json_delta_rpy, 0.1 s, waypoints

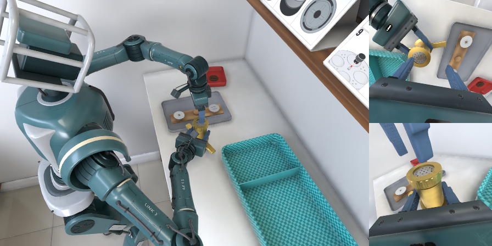R 454 -132 91, 80 54 -25, 56 -83 0, 53. L 462 -105 177, 6 -2 -100, 34 94 0, 80. Base. Camera 65 -679 902, 33 57 -75, 86 -52 -2

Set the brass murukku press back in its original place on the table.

{"right": {"position": {"x": 0.1, "y": 0.5, "z": 2.1}, "rotation": {"roll": -0.1, "pitch": -0.3, "yaw": -0.4}, "grip": 0.40}, "left": {"position": {"x": 43.0, "y": 90.8, "z": 10.0}, "rotation": {"roll": -11.7, "pitch": -4.0, "yaw": 39.8}}, "base": {"forward": 0.5, "left": -0.1, "turn_left": 0.0}}
